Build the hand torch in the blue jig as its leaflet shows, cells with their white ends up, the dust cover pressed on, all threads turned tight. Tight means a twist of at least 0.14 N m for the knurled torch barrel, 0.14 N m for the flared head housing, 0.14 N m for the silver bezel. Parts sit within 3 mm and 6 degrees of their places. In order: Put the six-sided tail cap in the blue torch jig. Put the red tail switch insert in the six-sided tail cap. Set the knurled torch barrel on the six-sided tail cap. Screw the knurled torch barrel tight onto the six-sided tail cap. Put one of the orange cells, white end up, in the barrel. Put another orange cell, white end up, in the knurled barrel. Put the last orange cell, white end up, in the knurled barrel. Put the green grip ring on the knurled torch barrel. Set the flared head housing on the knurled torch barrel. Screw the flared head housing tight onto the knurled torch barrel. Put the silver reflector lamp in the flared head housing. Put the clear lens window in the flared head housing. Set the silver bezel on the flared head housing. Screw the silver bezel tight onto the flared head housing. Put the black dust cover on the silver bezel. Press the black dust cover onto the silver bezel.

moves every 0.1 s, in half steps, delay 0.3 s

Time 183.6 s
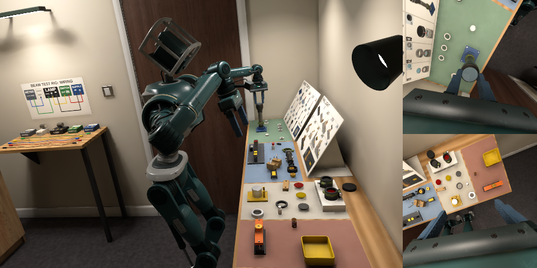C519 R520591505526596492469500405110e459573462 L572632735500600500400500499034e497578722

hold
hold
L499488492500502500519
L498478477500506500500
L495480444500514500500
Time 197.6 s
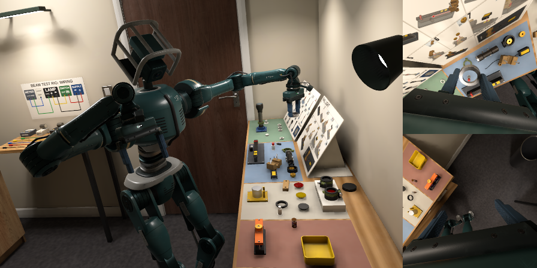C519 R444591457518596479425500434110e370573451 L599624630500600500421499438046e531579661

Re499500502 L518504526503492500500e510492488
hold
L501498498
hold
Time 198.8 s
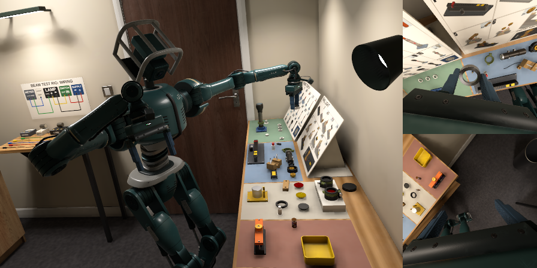C519 R453591462519596481429500430110e379572452 L606624663500600501439501421046e531577667

B489527555
B491523547
B494517534
B497510519
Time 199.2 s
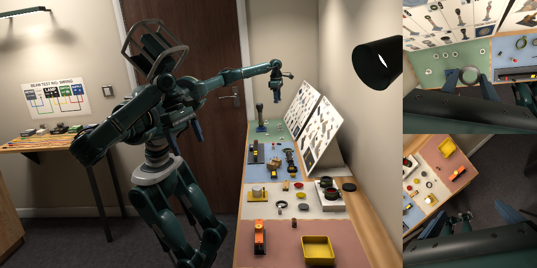C519 R476591482522596484442500418110e405572459 L591624707500600500454500411046e517577698

L501498496502500501500
hold
hold
hold
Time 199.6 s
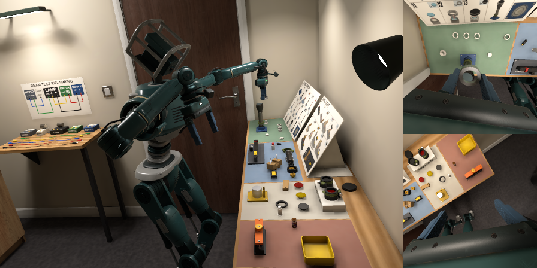C519 R489591496524596487452500412110e421572465 L578624733500600500464500407046e505577715

hold
hold
hold
L496510502
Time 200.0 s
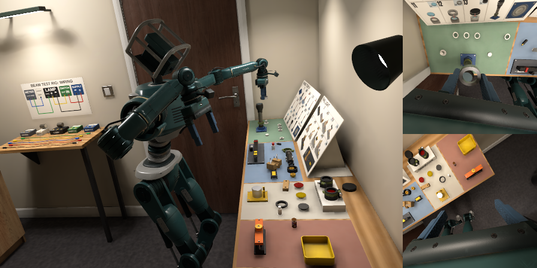C519 R489591496524596487452500413110e421572465 L579624731500600500463500407046e506577715

L495520503
L495524503
L496522502498502499500
L499516502
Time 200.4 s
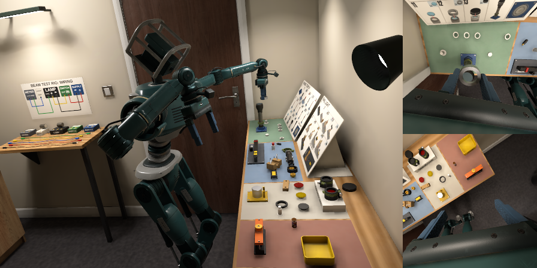C519 R489591496524596487452500412110e421572465 L578625732500600500464500407046e505577715

hold
L500500500
hold
hold
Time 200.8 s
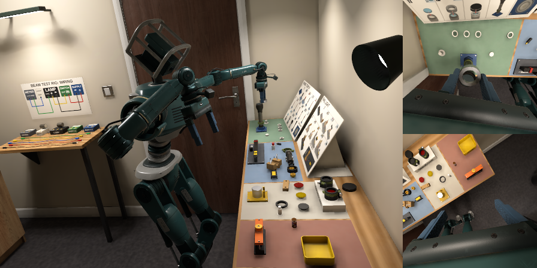C519 R489591496524596487452500412110e421572465 L578629732500600500463500407046e504578716

hold
hold
L501500498
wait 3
L497500500
L493500502
L489500504
L488500505
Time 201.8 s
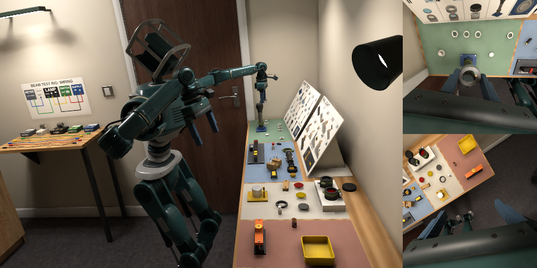C519 R489591496524596487452500412110e421572465 L578629732500600500463500407046e504578716

L489500507
L490500505
L489500504
L489500504
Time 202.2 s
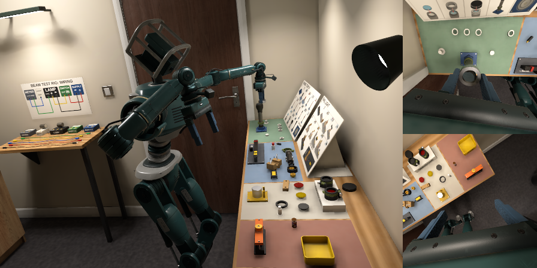C519 R489591496524596487452500412110e421572465 L575629733500600500463500407046e502579717

L490502505
L490502505
L492502504
L492504504
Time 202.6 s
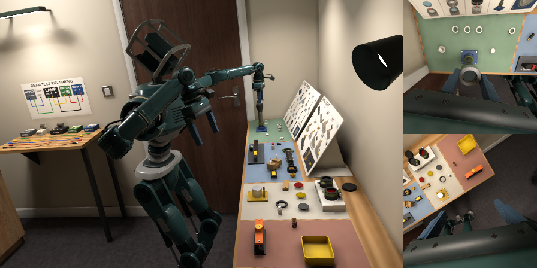C519 R489591496524596487452500412110e421572465 L573629734500600500463500407046e500579718

L495506503
L497508500
L500510500
L500510500
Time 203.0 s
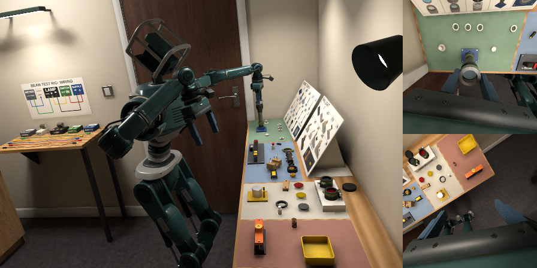C519 R489591496524596487452500412110e421572465 L571630735500600500463500407046e498579719

L500508500
L500508500
L500500500
hold
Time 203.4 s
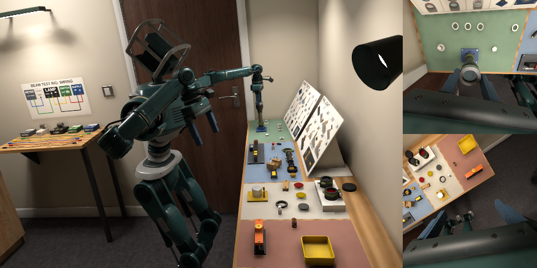C519 R489591496524596487452500412110e421572465 L571632735500600500463500407046e497579719

hold
hold
hold
hold
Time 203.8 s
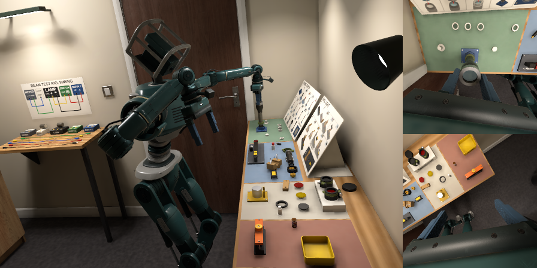C519 R489591496524596487452500412110e421572465 L571632735500600500463500407046e497579719

L500500500502526501500
L500500500502556501500
L500500500500580500500
L500500500499596502500
L500500500499604502500
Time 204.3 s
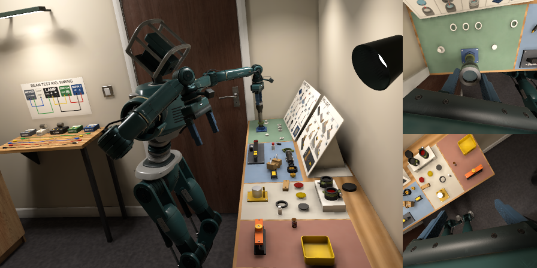C519 R489591496524596487452500412110e421572465 L571632735500600500450500413046e497579719

L498500499500604500500
L498500499500604500500
L498500499499604502500
L500500500499604502500
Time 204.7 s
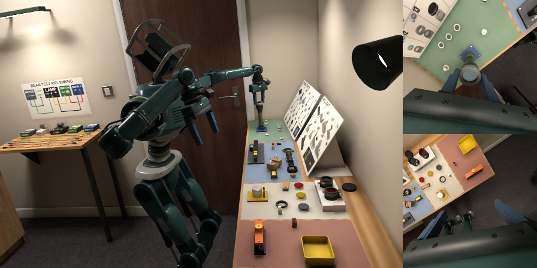C519 R489591496524596487452500412110e421572465 L571633735500600500405500468046e498579719

L500500500499604502500
L500500500499604502500
L498500499502604501500
L498500499500604500500
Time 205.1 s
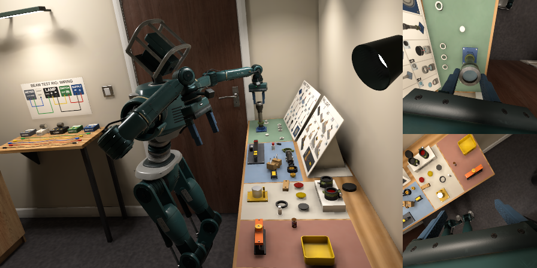C519 R489591496524596487452500412110e421572465 L571633735500600500410500544046e497579719

L500500500499604502500
L500500500499604502500
L500500500500604500500
L500500500500604500500
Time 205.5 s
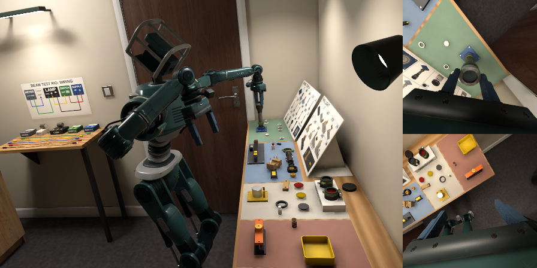C519 R489591496524596487452500412110e421572465 L571633735500600500467500594046e497579719

L500500500499604502500
L500500500499606502500
L498500499497606500500
L498500499497604500500
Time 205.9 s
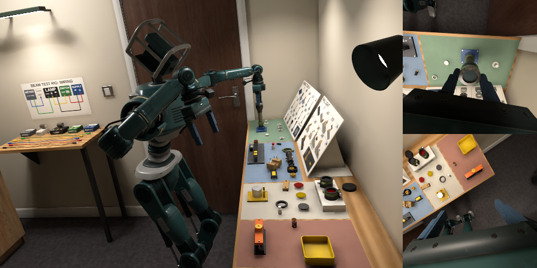C519 R489591496524596487452500412110e421572465 L571633735500600501544500590046e497579719

L498500499499604502500
L498500499499604502500
L500500500499604502500
L499500502499604502500
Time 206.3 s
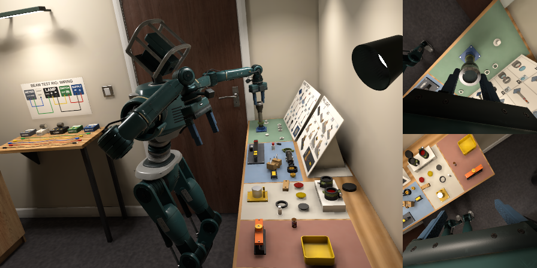C519 R489591496524596487452500412110e421572465 L571633735501600500595499532046e497579719

L500500500500602503500
L498500499500586503500
L498500499502564501500
L499500502500536500500
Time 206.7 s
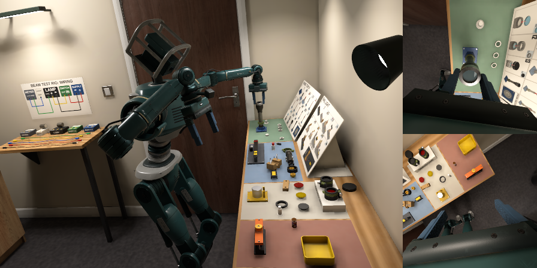C519 R489591496524596487452500412110e421572465 L571633735500600500590499456046e497579719

hold
L500500500502502501500
hold
hold
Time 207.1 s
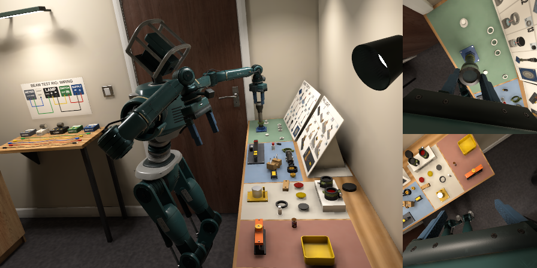C519 R489591496524596487452500412110e421572465 L571633735500600499565499424046e497579719

hold
hold
L499500502
L497500503
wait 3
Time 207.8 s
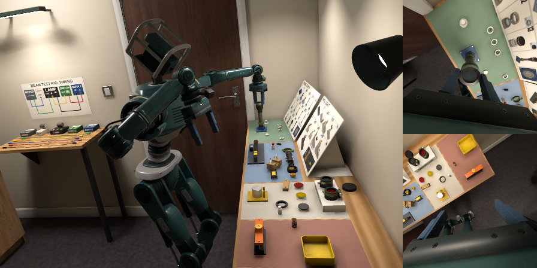C519 R489591496524596487452500412110e421572465 L571633735500600500565500424046e498579719

L499500502502500501510
L499500502502500501509
hold
hold
L501500498500486500500
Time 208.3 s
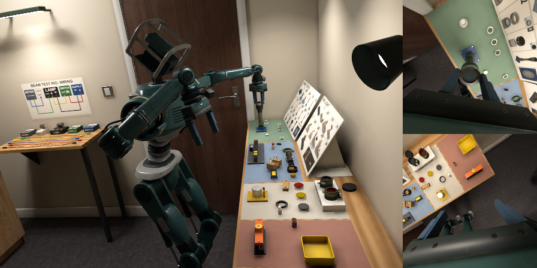C519 R489591496524596487452500412110e421572465 L571633735500600500565500424050e497579719

L501500498500460500500
L500500500500434500500
L500500500500414500500
L500500500501404498500
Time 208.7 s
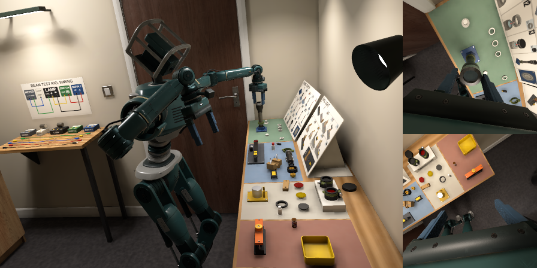C519 R489591496524596487452500412110e421572465 L571633735500600500571500430055e497579719

L500500500501400498500
L500500500500398500500
L500500500500398500500
L500500500500400500500
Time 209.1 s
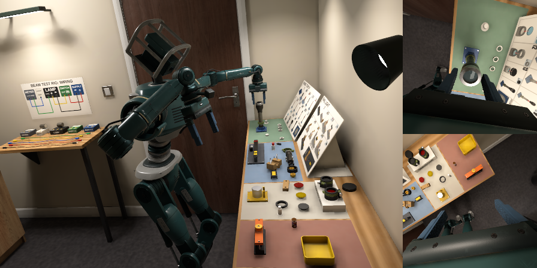C519 R489591496524596487452500412110e421572465 L571633735500600500599500488055e497579719

L500500500501400498500
L500500500501398498500
L500500500500398500500
L500500500500400500500
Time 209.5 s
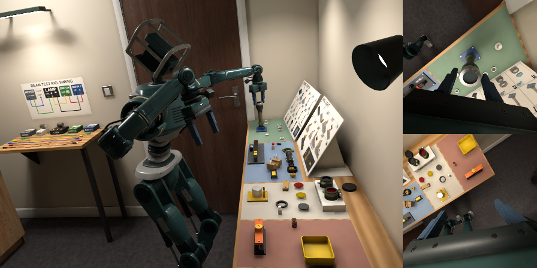C519 R489591496524596487452500412110e421572465 L571633735500600500580500560055e497579719

L500500500500400500500
L500500500500400500500
L500500500500400500500
L500500500501400498500
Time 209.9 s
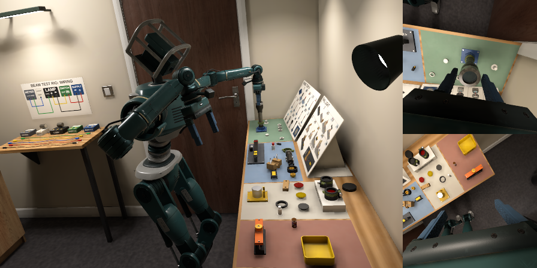C519 R489591496524596487452500412110e421572465 L571633735500600500517500599055e497579719

L500500500501398498500
L500500500500398500500
L500500500500400500500
L500500500500400500500
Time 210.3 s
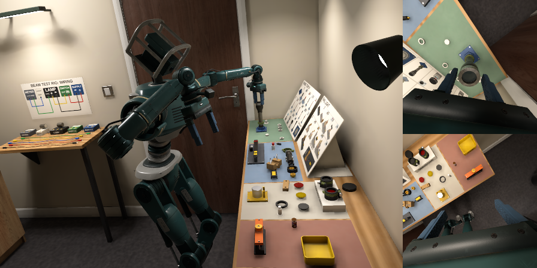C519 R489591496524596487452500412110e421572465 L571633735500600500444500583055e497579719

L500500500500398500500
L500500500500398500500
L500500500500400500500
L500500500500414500500
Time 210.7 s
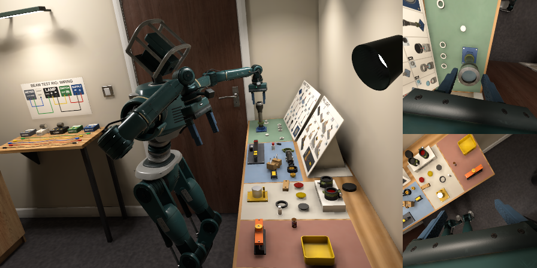C519 R489591496524596487452500412110e421572465 L571633735500600500402500521055e497579720

L500500500500436500500
L500500500500462500500
L500500500500484500500
hold
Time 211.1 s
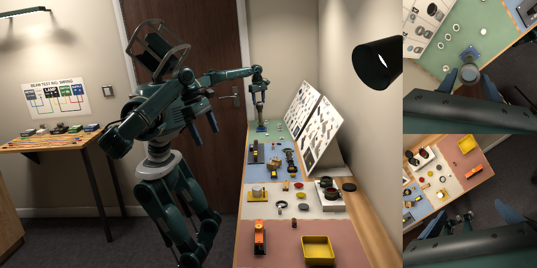C519 R489591496524596487452500412110e421572465 L571633735500600500411500455055e497579720

hold
L500500500500502500485
hold
hold
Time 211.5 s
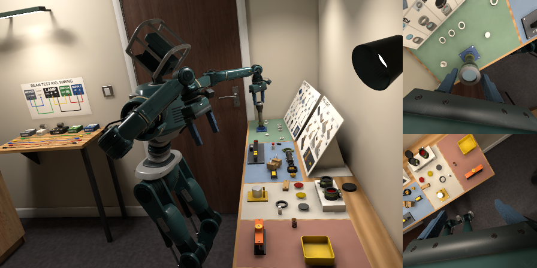C519 R489591496524596487452500412110e421572465 L571633735500600500417500444055e497579720

hold
hold
L500500500500500500494
L500500500500514500500
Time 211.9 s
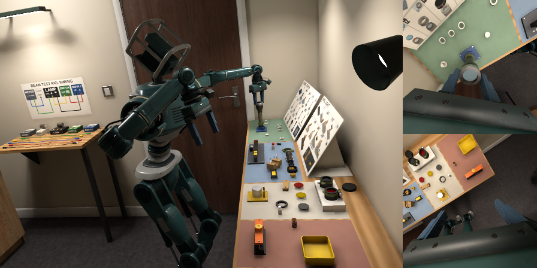C519 R489591496524596487452500412110e421572465 L571633735500600500417500445045e497579720

L500500500500540500500
L500500500500568500500
L500500500500592500500
L500500500500604500500
L500500500499608502500
